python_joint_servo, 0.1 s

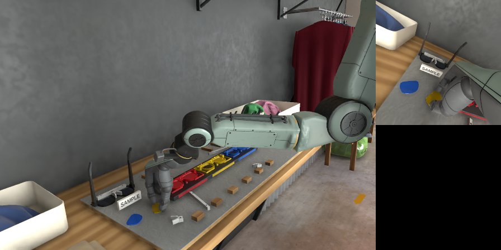R joints -63 11 84 -26 -67 60, 401 483 32, -2 15 -99, 98 18 1, 14, tips 19 33 149, 20 79 151, 8 53 89, -13 48 79. Torso joints 758. Base. Camera -265 715 436, 86 -44 -26, -47 -88 -5
arm.servo_j([-1.099, 0.193, 1.471, -0.461, -1.174, 1.044])
arm.gripper.move(0.014)
arm.move_thumb(0.019, 0.033, 0.149)
arm.move_index(0.020, 0.079, 0.151)
arm.move_middle(0.008, 0.053, 0.089)
arm.move_ring(-0.013, 0.048, 0.079)
torso.move(0.758)
base.move(0.000, 0.000, 0.000)

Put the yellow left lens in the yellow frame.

arm.servo_j([-1.099, 0.192, 1.480, -0.458, -1.184, 1.038])
arm.gripper.move(0.000)
arm.move_thumb(0.020, 0.041, 0.148)
arm.move_index(0.021, 0.071, 0.149)
arm.move_middle(0.008, 0.052, 0.085)
arm.move_ring(-0.013, 0.048, 0.075)
